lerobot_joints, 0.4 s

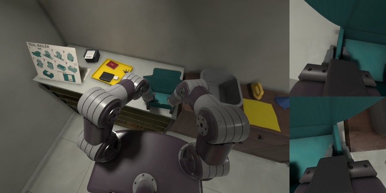R joints -14 28 75 63 54 -26 -44, 493 -162 879, 55 -23 -80, -5 -97 25, 27. L joints -24 30 73 58 50 -19 -32, 502 52 880, 57 2 -82, -5 -100 -5, 28. Torso joints 815. Base. Head 9 59. Camera 2 11 1675, 51 8 -85, 15 -99 0
{"right_j1.pos": -14.1, "right_j2.pos": 28.0, "right_j3.pos": 74.9, "right_j4.pos": 62.6, "right_j5.pos": 54.1, "right_j6.pos": -26.4, "right_j7.pos": -44.4, "right_grip.pos": 29, "left_j1.pos": -23.9, "left_j2.pos": 30.1, "left_j3.pos": 72.7, "left_j4.pos": 57.9, "left_j5.pos": 49.7, "left_j6.pos": -18.9, "left_j7.pos": -32.0, "left_grip.pos": 30, "t1.pos": 814.8, "forward.pos": 0.0, "left.pos": 0.0, "turn_left.pos": 0.0, "pan.pos": 8.7, "tilt.pos": 58.9}

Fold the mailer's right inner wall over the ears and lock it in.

{"right_j1.pos": -14.6, "right_j2.pos": 31.0, "right_j3.pos": 75.9, "right_j4.pos": 59.6, "right_j5.pos": 53.2, "right_j6.pos": -28.3, "right_j7.pos": -43.1, "right_grip.pos": 28, "left_j1.pos": -24.7, "left_j2.pos": 31.2, "left_j3.pos": 73.7, "left_j4.pos": 56.6, "left_j5.pos": 49.6, "left_j6.pos": -21.0, "left_j7.pos": -30.9, "left_grip.pos": 30, "t1.pos": 812.2, "forward.pos": 0.0, "left.pos": -0.1, "turn_left.pos": 0.0, "pan.pos": 8.7, "tilt.pos": 58.9}
